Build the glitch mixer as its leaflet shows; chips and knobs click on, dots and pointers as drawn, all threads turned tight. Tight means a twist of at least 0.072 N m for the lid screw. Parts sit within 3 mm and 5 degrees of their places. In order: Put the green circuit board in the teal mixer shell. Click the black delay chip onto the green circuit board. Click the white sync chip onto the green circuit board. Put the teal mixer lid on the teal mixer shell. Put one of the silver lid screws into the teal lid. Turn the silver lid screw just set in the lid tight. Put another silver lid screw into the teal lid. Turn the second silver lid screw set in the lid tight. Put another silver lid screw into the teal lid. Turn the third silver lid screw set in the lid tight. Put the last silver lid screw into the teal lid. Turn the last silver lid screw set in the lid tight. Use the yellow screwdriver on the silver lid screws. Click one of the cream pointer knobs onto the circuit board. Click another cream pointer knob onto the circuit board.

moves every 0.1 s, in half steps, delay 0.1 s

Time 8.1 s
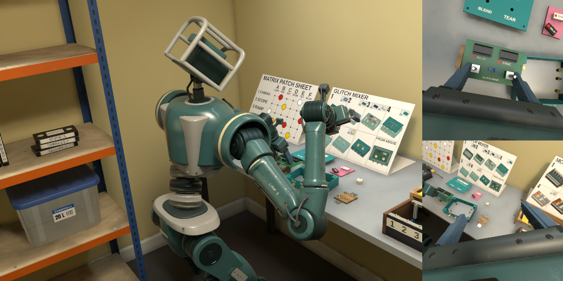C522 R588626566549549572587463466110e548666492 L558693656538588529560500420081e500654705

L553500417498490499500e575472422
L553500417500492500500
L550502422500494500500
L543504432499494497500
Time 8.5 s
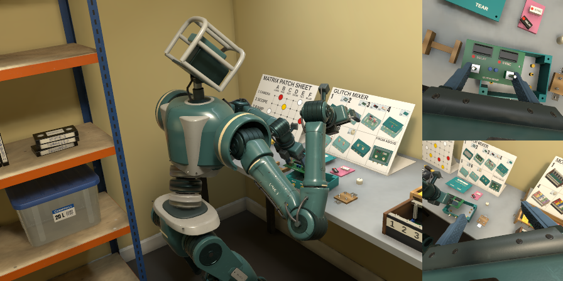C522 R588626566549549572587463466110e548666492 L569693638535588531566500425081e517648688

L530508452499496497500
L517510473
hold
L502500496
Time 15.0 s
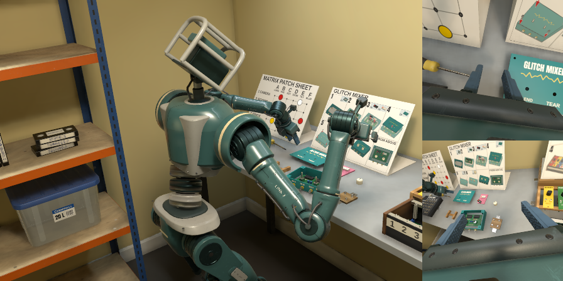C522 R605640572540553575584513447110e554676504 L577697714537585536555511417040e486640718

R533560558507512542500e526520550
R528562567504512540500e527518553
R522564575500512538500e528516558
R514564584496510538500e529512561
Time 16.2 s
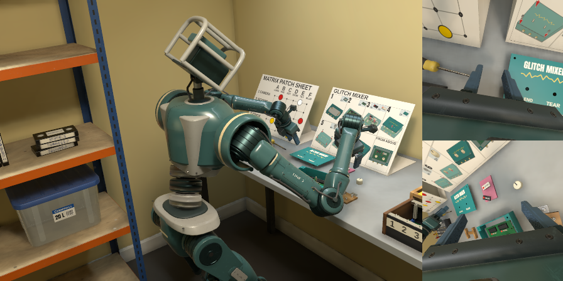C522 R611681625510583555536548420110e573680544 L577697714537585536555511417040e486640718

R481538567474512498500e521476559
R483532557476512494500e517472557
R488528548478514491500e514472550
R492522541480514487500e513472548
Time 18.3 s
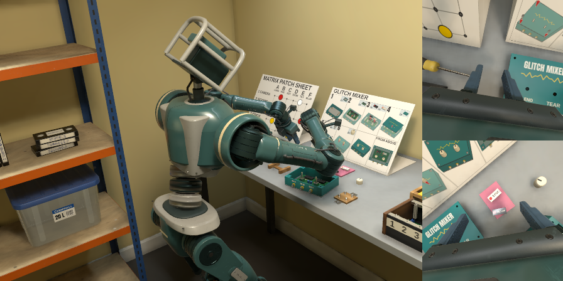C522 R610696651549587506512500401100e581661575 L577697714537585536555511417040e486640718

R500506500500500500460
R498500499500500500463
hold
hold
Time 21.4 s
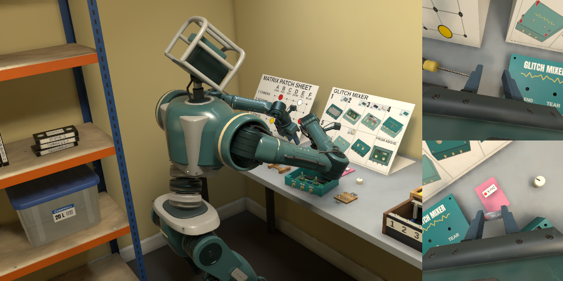C522 R607697647547587512525500403035e583661568 L577697714537586536555511417040e486640718

R419488469500450500500
R416500467500450500500
R424516469500456500500
R437530473499464502500
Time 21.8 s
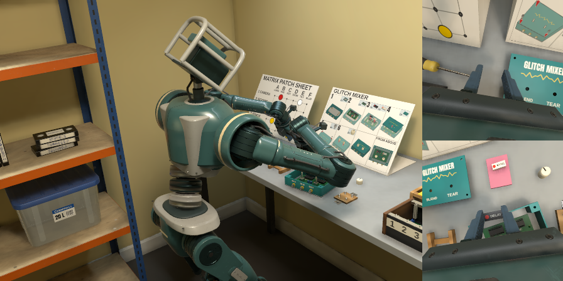C522 R590695640540587529559500419035e585661555 L577697714537586536555511417040e486640718

R458534485499478502500
R479532493500490500500
R492520498
hold
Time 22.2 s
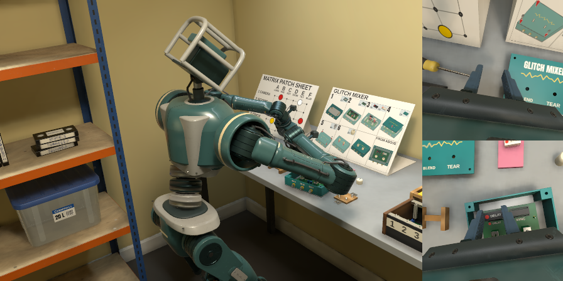C522 R582702637535587534570499429035e584664548 L577697714537586536555511417040e486640718

R500500500499500502500
hold
hold
R501502498500502500500
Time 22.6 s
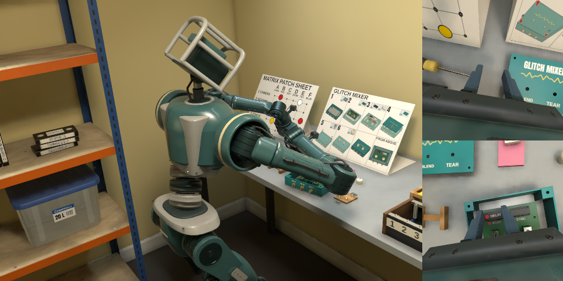C522 R582702637534588533570500429035e583664548 L577697714537585536555511417040e486640718

R502506496500506500500
R503512495500506500500
R502514496500506500500
R501512498
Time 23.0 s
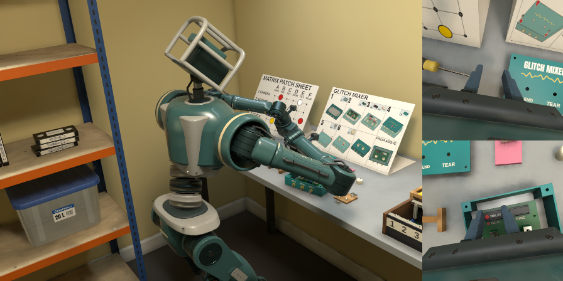C522 R582704636536588532568500426035e583665548 L577697714537585536555511417040e486640718

R500510500
hold
hold
R500502500500500500510
R500502500500500500508
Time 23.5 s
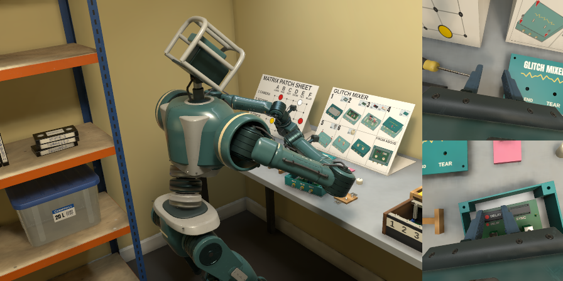C522 R582705636536588532567500426035e583666548 L577697714537585536555511417040e486640718

hold
hold
R500498500
R500490500
R502482501500500500470
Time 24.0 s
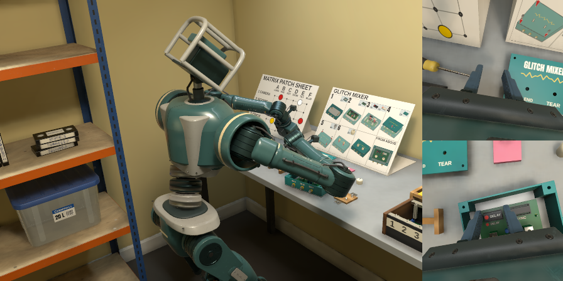C522 R582706636536588532567500426043e583666548 L577697714537586536555511417040e486640718

R502486501
hold
hold
hold
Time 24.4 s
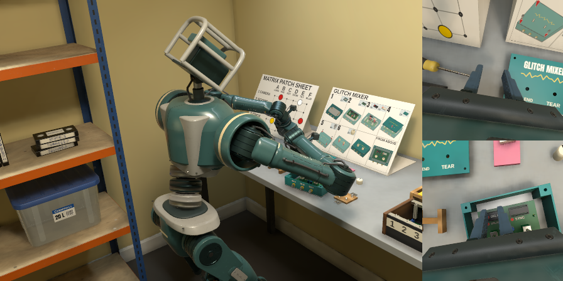C522 R582703636536588532567500426016e583665548 L577697714537585536555511417040e486640718

hold
hold
R500506500
R500512500
R500522500
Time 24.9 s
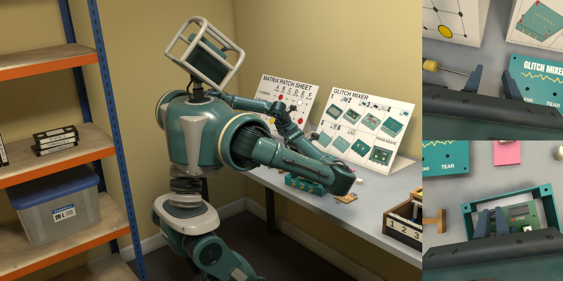C522 R582704636536588532567500426013e583665548 L577697714537585536555511417040e486640718

R498528499
R498534499
R498536499
R498526499
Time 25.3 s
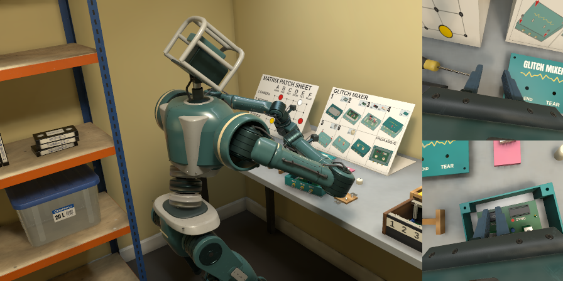C522 R583705636538586533567499426013e582666547 L577697714537585536555511417040e486640717

R498514499
R498500499
R498490499
R500488500
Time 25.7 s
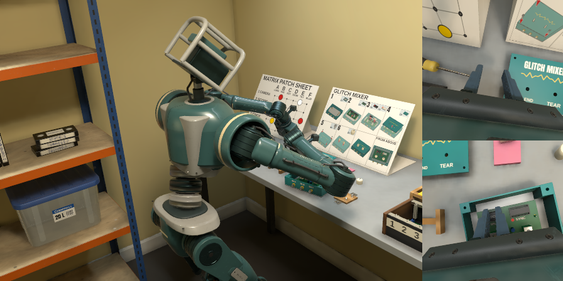C522 R582704636536588532567499426013e583666548 L577697714537586536555511417040e486641718

hold
R500498500
hold
R500496500
R502484501e508486502
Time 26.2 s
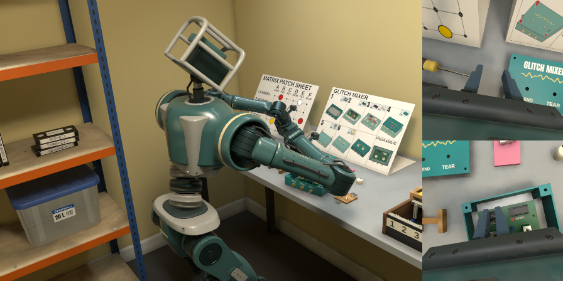C522 R582703636536588532567500426013e583665548 L577697714537585536555511417040e486640718

R507468504500500500537
R528458511
R551458520501502498500
R574472530501504498500
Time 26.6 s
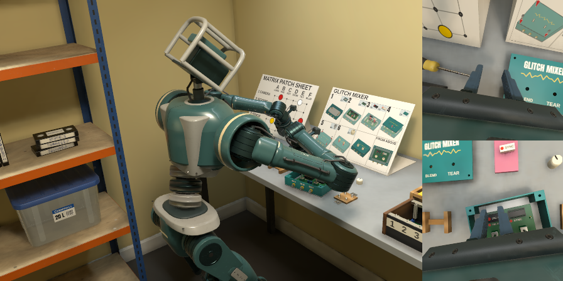C522 R585697638536588532567500425025e585661549 L577697714537585536555511417040e486641718

R593488538501504498500
R600498542501504498500
R601504540501504498500
R593514538503504499500
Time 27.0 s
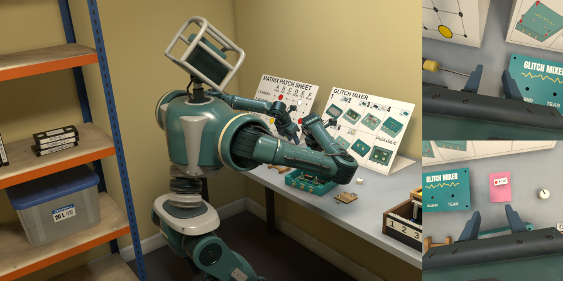C522 R604693645538587531564499423050e586657554 L577697714537585536555511417040e486641718

R580528533503504499500
R556530523
R532526512501502498500
R513516505
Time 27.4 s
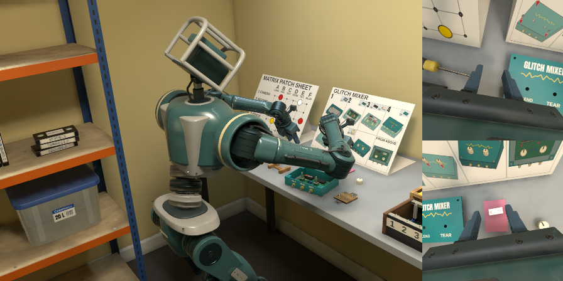C522 R622697651538587531562500422050e586657562 L577697714537585536555511417040e486641718

hold
hold
hold
hold
R498508499
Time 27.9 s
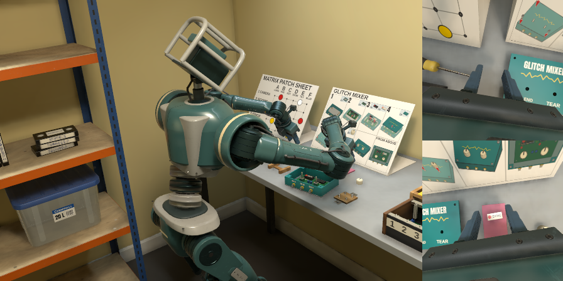C522 R623699652539587531562500421050e586658562 L577697714537585536555511417040e486641718

R498518499500502500500
R496530498498504499500
R496534500498504499500
R497526501
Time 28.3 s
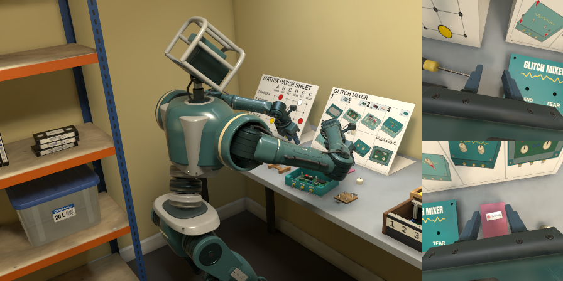C522 R623703652540587530561500420050e585659563 L577697714537585536555511417040e486641718

R500516500
hold
hold
R500500500500500500460
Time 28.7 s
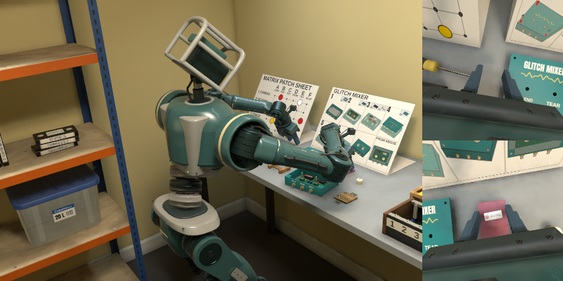C522 R623707652540587529560499420050e584661563 L577697714537585536555511417040e486641718

R500500500500500500460
R500500500500500500460
R500500500500500500464
hold
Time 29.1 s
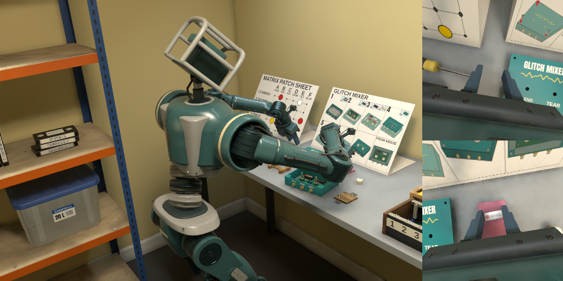C522 R623707652540587529560499420035e584661563 L577697714537585536555511417040e486641718

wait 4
R498482499
R496464495
R482448483500498500500
R464444470500496500500
